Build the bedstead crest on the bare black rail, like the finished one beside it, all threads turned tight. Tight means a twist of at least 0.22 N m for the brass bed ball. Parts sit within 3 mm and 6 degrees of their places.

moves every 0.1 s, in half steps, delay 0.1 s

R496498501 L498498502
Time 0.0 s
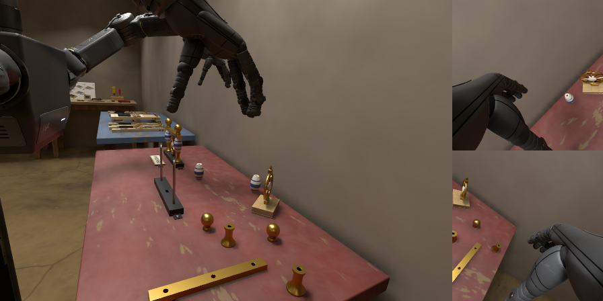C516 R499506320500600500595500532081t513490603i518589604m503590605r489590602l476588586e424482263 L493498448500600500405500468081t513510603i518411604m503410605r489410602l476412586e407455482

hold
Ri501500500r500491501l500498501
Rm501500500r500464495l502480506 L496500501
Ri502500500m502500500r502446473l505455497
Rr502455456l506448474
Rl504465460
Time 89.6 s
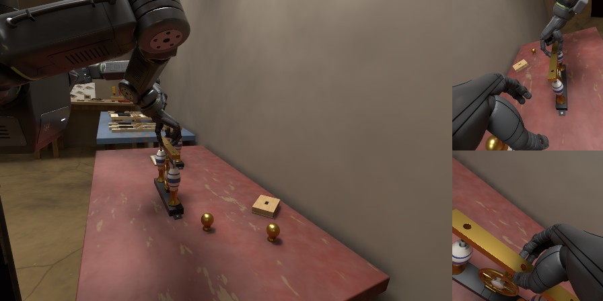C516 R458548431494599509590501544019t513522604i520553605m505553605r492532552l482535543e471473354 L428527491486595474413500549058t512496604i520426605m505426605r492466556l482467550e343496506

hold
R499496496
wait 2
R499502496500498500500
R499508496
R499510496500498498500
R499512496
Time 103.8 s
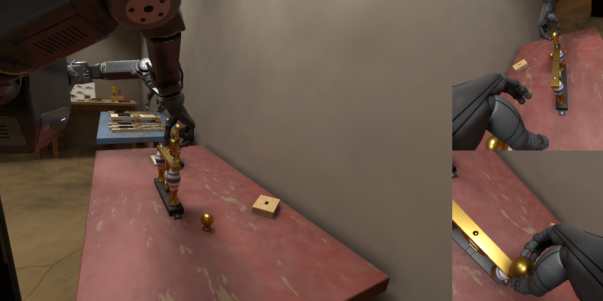C516 R469542410473596489579528555029t512515605i519556604m504556601r491534555l482533550e472468330 L428527491486595474413500549058t512496604i520426605m505426605r492466556l482467550e343496506

hold
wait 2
R503502496503500505500
R503506496505500505500
R505510497507500505500
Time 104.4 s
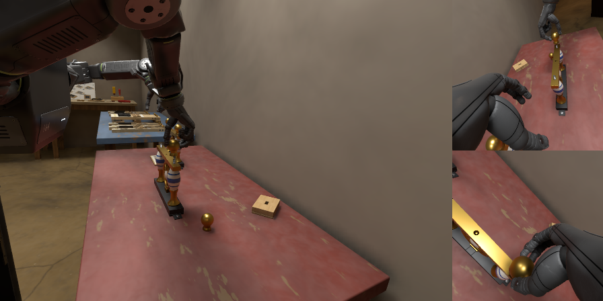C516 R469543410473596490578528555029t512515605i519556604m504556601r491534555l482533550e472468330 L428527491486595474413500549058t512496604i520426605m505426605r492466556l482467550e343496506

R503510496505500505500
R501512496
R501512496
R498510498
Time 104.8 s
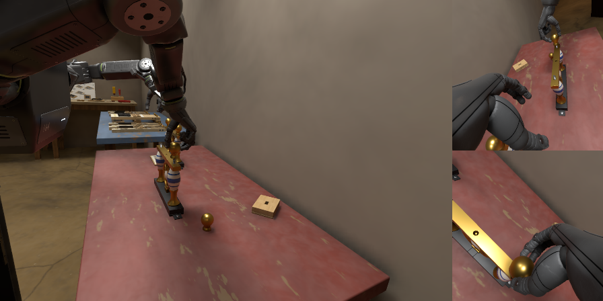C516 R469545410470595492578529556029t512515605i519556604m504556601r491534555l482533550e473471328 L428527491486595474413500549058t512496604i520426605m505426605r492466556l482467550e343496506

R498508498
hold
hold
hold
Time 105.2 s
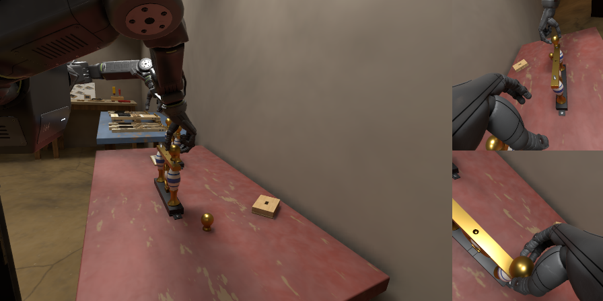C516 R469546410469595493578529556029t512515605i519556604m504556601r491534555l482533550e473472328 L428527491486595474413500549058t512496604i520426605m505426605r492466556l482467550e343496506

hold
R498504498
R498508498
hold
hold
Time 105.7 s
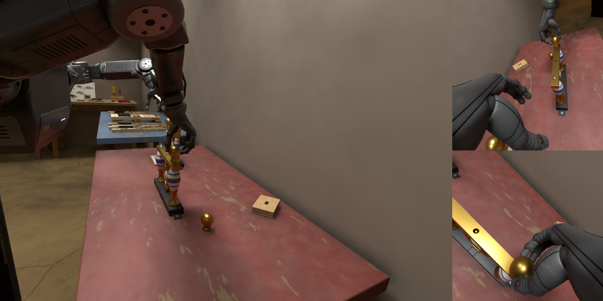C516 R469548410469595492578529556029t512515605i519556604m504556601r491534555l482533550e473472329 L428527491486595474413500549058t512496604i520426605m505426605r492466556l482467550e343496506

hold
R498500498
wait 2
Rt500501500i500498499m500498499
Rt499500500i500499500m500499500
Rt500499500i500501500m500501500
Rt500499500i500502500m500502500
Rt500498500i500503500m500503500
Rt500498500i500503500m500503500
Rt500495500i500510501m500509502
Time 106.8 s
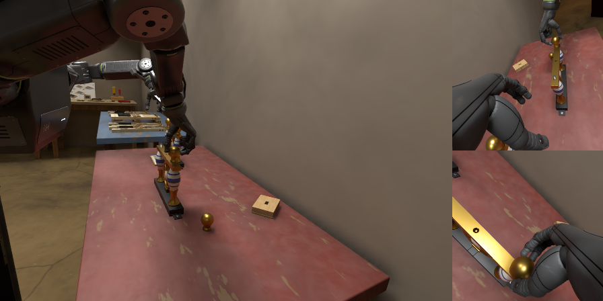C516 R469548410469595493578529556034t512512605i519558604m504558601r491534555l482533550e474472329 L428527491486595474413500549058t512496604i520426605m505426605r492466556l482467550e343496506

Rt501496500i500510501m501509503
Rt501498500m501508503
Rm501504502
hold
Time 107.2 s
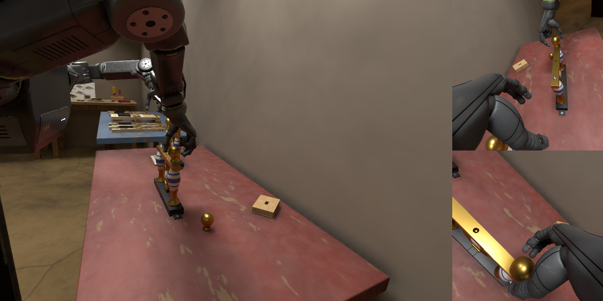C516 R469548410469595493578529556047t512509605i520568605m505568605r491534555l482533550e474472329 L428527491486595474413500549058t512496604i520426605m505426605r492466556l482467550e343496506

Ri500501500
Rm500501500
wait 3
R498498498500494500500
R498498498498484502500
R498498500495466503500
R496498501491444505500
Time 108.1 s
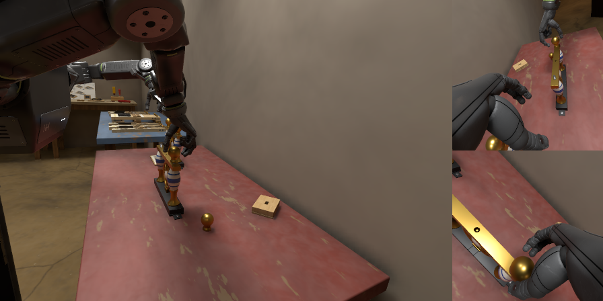C516 R469548410470595491576530558048t513509605i520569605m505570605r491534555l482533550e474473329 L428527491486595474413500549058t512496604i520426605m505426605r492466556l482467550e343496506

R496496501487426504500e508516511
R494496501485414504500
R493494503486410502500
R491496503486408500500
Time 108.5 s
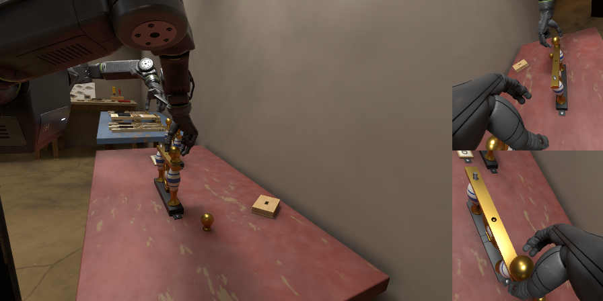C516 R469547410474593473548536580048t513509605i520569605m505570605r491534555l482533550e475475330 L428527491486595474413500549058t512496604i520426605m505426605r492466556l482467550e343496506

R490496500484406497500e506518537
R490496498485406493500e504514539
R488496498485406491500e501510541
R488496498487406490500e498502538
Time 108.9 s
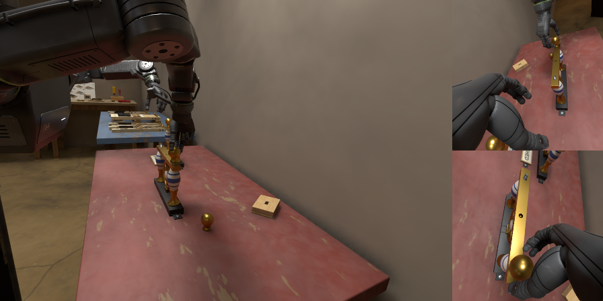C516 R468547410495590456500544590048t513509605i520569605m505570605r491534555l482533550e476479336 L428527491486595474413500549058t512496604i520426605m505426605r492466556l482467550e343496506

R488496496489406490500e492486535
R491498494493406493500e493486527
R493500493497406495500e495490517
R493502491498406498500e496490512
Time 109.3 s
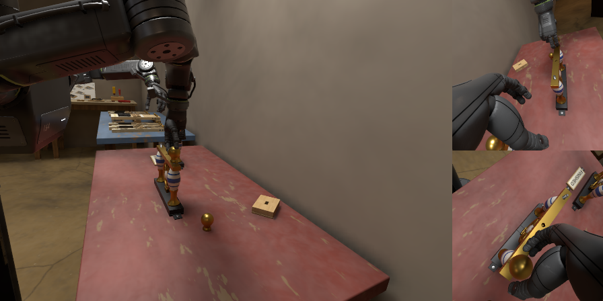C516 R468546410526586456456551574048t513509605i520569605m505570605r491534555l482533550e475478341 L428527491486595474413500549058t512496604i520426605m505426605r492466556l482467550e343496506

R495502491500406498500e497494506
R496500489500406500500e495486505
R496502489500406500500e495490503
R496502489500406500500e491478503
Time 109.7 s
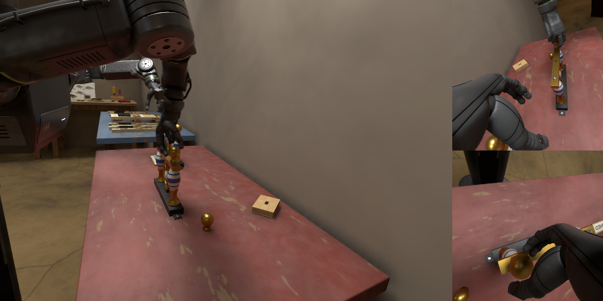C516 R468547409546585476424552539048t513509605i520569605m505570605r491534555l482533550e475476342 L428527491486595474413500549058t512496604i520426605m505426605r492466556l482467550e343496506

R498502489500406500500e494486501
R500500490500406500500e492480501
R500502490500406500500e496488497
R502502490500406500500e494486497
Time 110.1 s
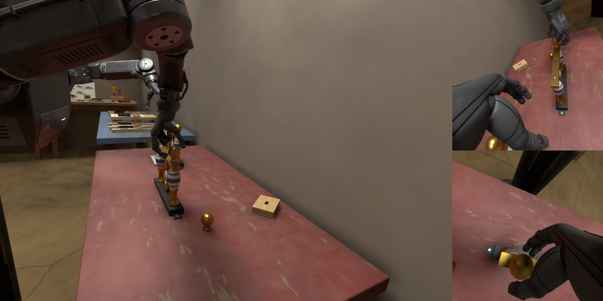C516 R467547409552585504415552492048t513509605i520569605m505570605r491534555l482533550e474473342 L428527491486595474413500549058t512496604i520426605m505426605r492466556l482467550e343496506

R502502490500406500500e495486495
R502502488500404500500e495488493
R504502490500406500500e493484495
R504502490500410500500e497492493
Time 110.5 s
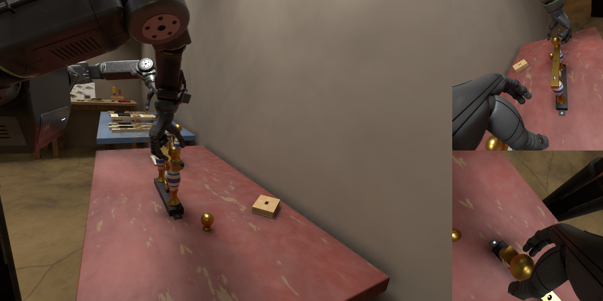C516 R468548408541585531432552448048t513509605i520569605m505570605r491534555l482533550e473471341 L428527491486595474413500549058t512496604i520426605m505426605r492466556l482467550e343496506

R503502492500422500500e499498492
R501500494500440500500
R501500496500462500500
hold
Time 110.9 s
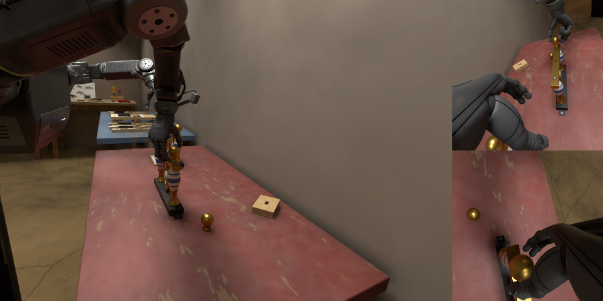C516 R468548408522585547464552423048t513509605i520569605m505570605r491534555l482533550e472470339 L428527491486595474413500549058t512496604i520426605m505426605r492466556l482467550e343496506

hold
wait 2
Rt500505500i500495500m500495500
hold
Rt500505500
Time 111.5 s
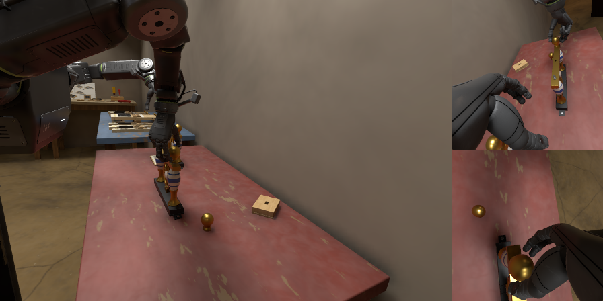C516 R468548408518586548470552420047t513509605i520569605m505569605r491534555l482533550e473470339 L428527491486595474413500549058t512496604i520426605m505426605r492466556l482467550e343496506

Rt500505500i500495500m500495500
Rt500504500i500495500m500495500
Rt500499500i500495500
Ri500495500m500495500
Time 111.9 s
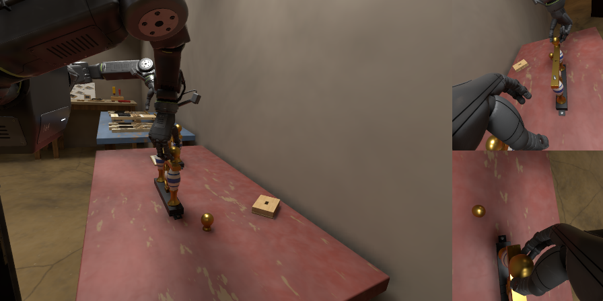C516 R468548408518586548470552420034t513514605i520561605m505561605r491534555l482533550e473470339 L428527491486595474413500549058t512496604i520426605m505426605r492466556l482467550e343496506

R499498496500504498500i500495500m500495500
R496498497500522498500i500495500
R496498499500546500500i500501500
R493498503500578500500t500507499i500497499m500498499e493488519
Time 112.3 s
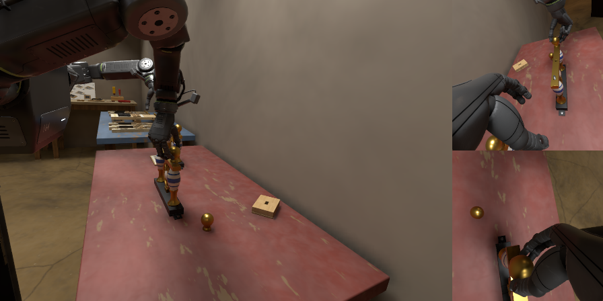C516 R468548407522585547464552422033t513512605i520558606m505558605r491534555l482533550e472470339 L428527491486595474413500549058t512496604i520426605m505426605r492466556l482467550e343496506

R491498507500606500500t501513498i499495498m500495498r500500498l500500498
R490498509500622500500t501515497i499493498e485476530
R490500509500628500500m500493498r500500497e485476530
R494498509500630500500i499492499m499492498l501500498e492492521
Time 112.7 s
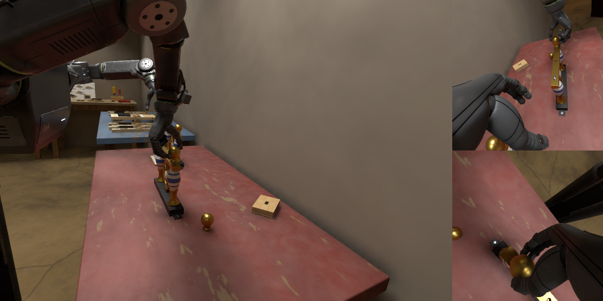C516 R467548408545586526426552457030t512515604i520558605m506558605r491533554l482533548e471468343 L428527491486595474413500549058t512496604i520426605m505426605r492466556l482467550e343496506

R496498510500630500500t502514497i499491498m499491497r500500498e500502514
R498498510502630500500t502515497r500500498l501500498e505512507
R501498508502630498500r500500498l500500498e508514503
R503498509500630498500r500500498e506512501
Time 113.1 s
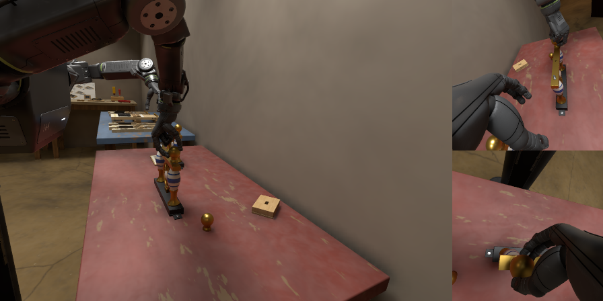C516 R467548409550585487417552520029t512516604i520557605m505557605r491533552l482533546e470467346 L428527491486595474413500549058t512496604i520426605m505426605r492466556l482467550e343496506

R505498507500630500500e506512499
R507498505500630500500r500501498l500501498
R510498504500630500500
R510498502500630498500e497494495
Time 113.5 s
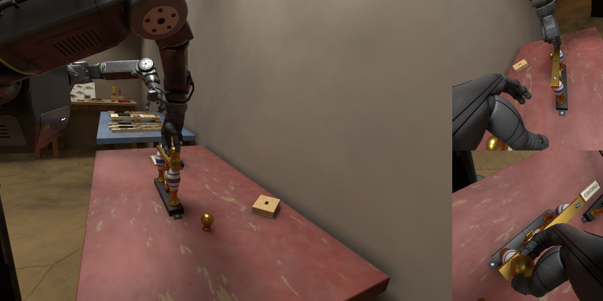C516 R468548410527585455455552572029t512516604i520557605m505557605r492534549l482534545e471468346 L428527491486595474413500549058t512496604i520426605m505426605r492466556l482467550e343496506

R510498500500630498500e495488495
R511498496500630498500r500501499l500501499e491482494
R511496494500630500500e493484491
R510498491500630500500
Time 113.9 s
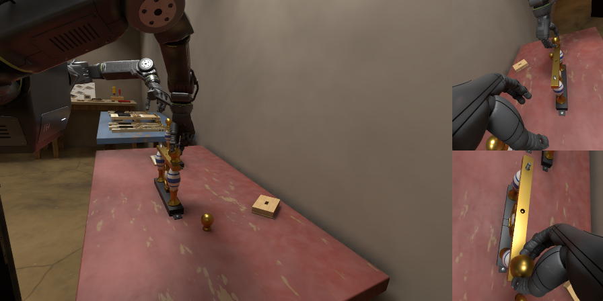C516 R468548410488585449518553583029t512516604i520557605m505557605r492535548l482535543e470466345 L428527491486595474413500549058t512496604i520426605m505426605r492466556l482467550e343496506

R508496489500630500500
R506498487500630498500r500501499e489478492
R505498485500630498500
R503498484500630500500e491486490
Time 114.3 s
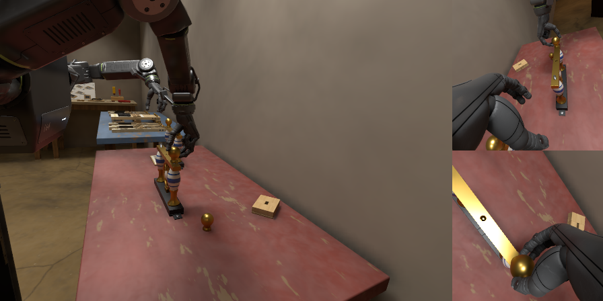C516 R469548409456585472571553547029t512516604i520557605m505558605r492535547l482535543e468462344 L428527491486595474413500549058t512496604i520426605m505426605r492466556l482467550e343496506

R501498484500630500500e493488493
R499498484498630500500e497494491
R495498483498630500500
R492498485500630500500e496494499
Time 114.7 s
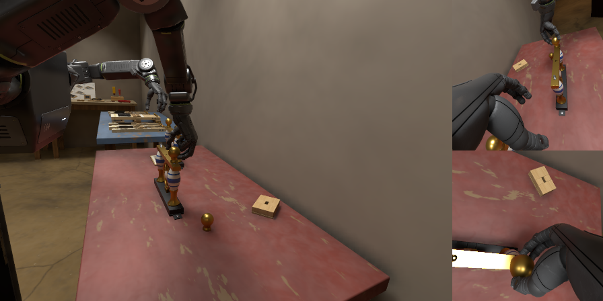C516 R469548409449585511584553484029t513516604i520557605m505558605r492536547l482535543e467460342 L428527491486595474413500549058t512496604i520426605m505426605r492466556l482467550e343496506

R490498486500628500500e493490503
R490498488500610500500e490490509
R491498490500586500500e488486514
R495498493500552500500
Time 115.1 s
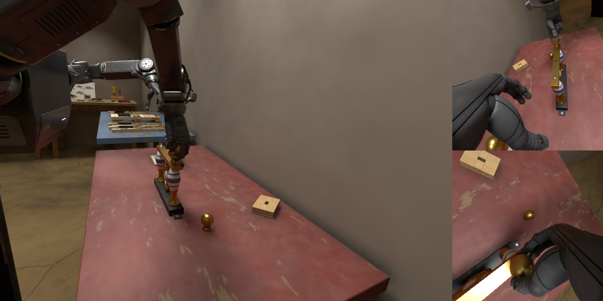C516 R469548408468585542553553434029t513516604i520557605m505557605r492536547l482535543e465458342 L428527491485595474413500549058t512496604i520426605m505426605r492466556l482467550e343496506

hold
hold
hold
hold
Rt500507499i499495499m500496499
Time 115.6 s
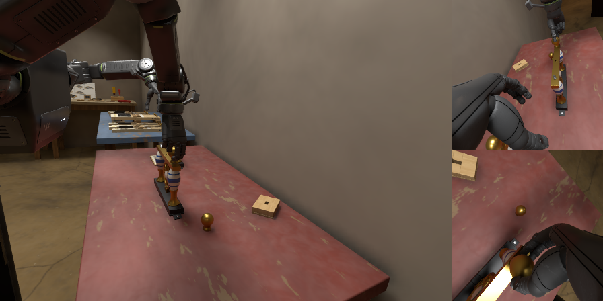C516 R469548408475585546542552426031t513515604i520558605m505558605r492536547l482535543e464456343 L428527491486595474413500549058t512496604i520426605m505426605r492466556l482467550e343496506

Rt500501500i500501500m500500501
Rt500499500m500501500
R496496497500496500500t500499500i500502500m500502500
R498498498500478500500t500498500i500502500m500502499
R502498500500452500500t500498500i500503500m500503500
R506498503500420500500t500495500i500508500m500507500r500500502l500498502
R507498505500392500500t500498500m500507500r500499503l500499502e523532486
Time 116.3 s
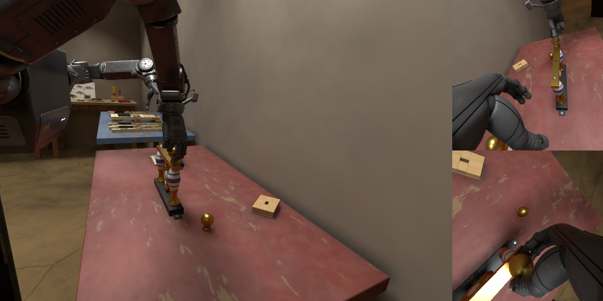C516 R469548408470585543550552431035t513513604i520561606m505560605r492536547l482535543e465457342 L428527491486595474413501549058t512496604i520426605m505426605r492466556l482467550e343496506

R507500509500376500500i500505500r500498506l501498505e522534487
R505500509500368500500t500501500l500500503e524538490
R500500510502366500500r500500503e523538494
R498498510502366500500r500500502l500500501e521538497
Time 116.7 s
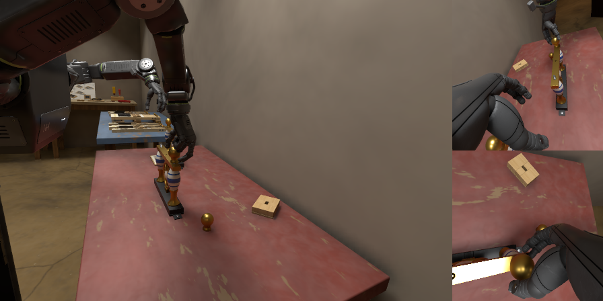C516 R469548408449585514582552478044t513511604i520567606m505567605r492534552l482533547e469463340 L428527491486595474413500549058t512496604i520426605m505426605r492466556l482467550e343496506

R494498509502366500500r500500502l500500501e520540501
R493498507500366500500l501499503e517538505
R491500507500366500500e517538507
R489500504500366500500r500500501l500500501e515536509
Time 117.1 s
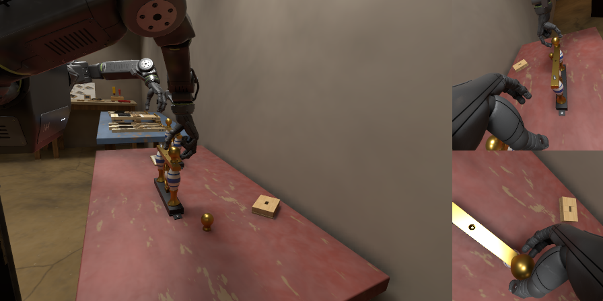C516 R469548409454585473573553543044t513511604i520567606m505567605r492534555l482533548e472469340 L428527491486595474413500549058t512496604i520426605m505426605r492466556l482467550e343496506

R489500504502366500500e513534510
R488498502502366500500e513536510
R486498500502366500500l501500501e511532510
R487500496500366500500e509528508
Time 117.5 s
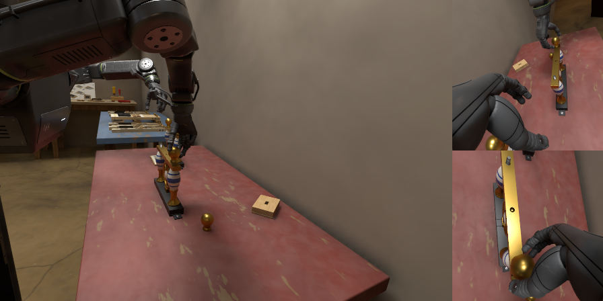C516 R468548410487585449520553583044t513511604i520567606m505567605r492534555l482533549e474475341 L428527491486595474413500549058t512496604i520426605m505426605r492466556l482467550e343496506

R487500494500366500500e507522509
R487500492500366500500e500506510
R489498490500364500500e499498508
R490498488500364500500e495488505
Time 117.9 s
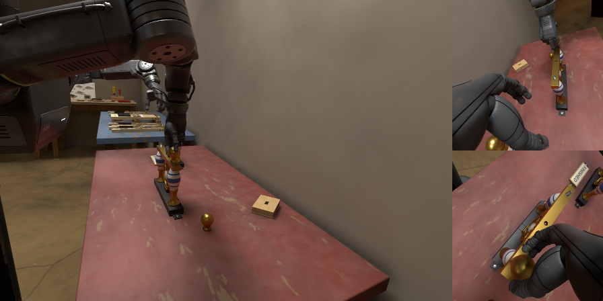C516 R468548409527585455455553572044t513511604i520567606m505567605r492534556l482533550e476479343 L428527491486595474413500549058t512496604i520426605m505426605r492466556l482467550e343496506

R492498487500366500500e493482503
R494500485500366500500e492478501
R498500486500366500500e490474498
R500500486500366500500e490474496
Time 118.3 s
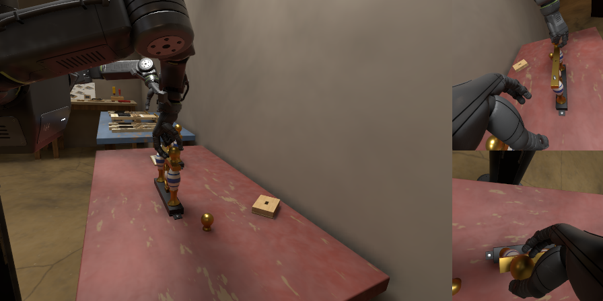C516 R467548409552585489417553518044t513511604i520567606m505567605r492534556l482533550e475476343 L428527491486595474413500549058t512496604i520426605m505426605r492466556l482467550e343496506

R502498486500366500500e493478493
R504498487500366500500e491476490
R506498487500366500500e494486487
R508500489498370500500e492480489
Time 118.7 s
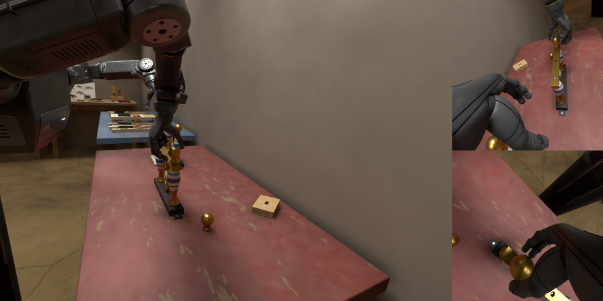C516 R467548408544585529429553453044t513511604i520567606m505567605r492534556l482533550e473471341 L428527491486595474413501549058t512496604i520426605m505426605r492466556l482467550e343496506

R508500491498388500500e495488491
R505500495498412500500e499494492
R503498496500446500500
hold
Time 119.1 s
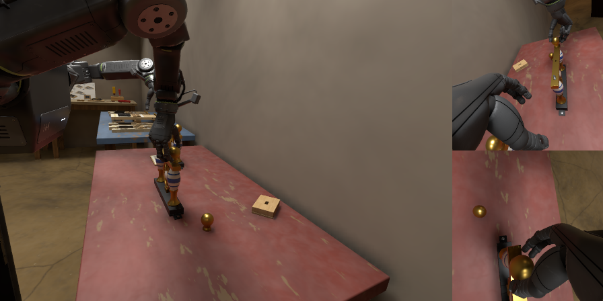C516 R468548408516585550475552419044t513511604i520567606m505567605r492534556l482533550e472469339 L428527491486595474413501549058t512496604i520426605m505426605r492466556l482467550e343496506

hold
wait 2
Rt500503500i500497500m500497500
Rt500505500i500495500m500495500
Ri500495500
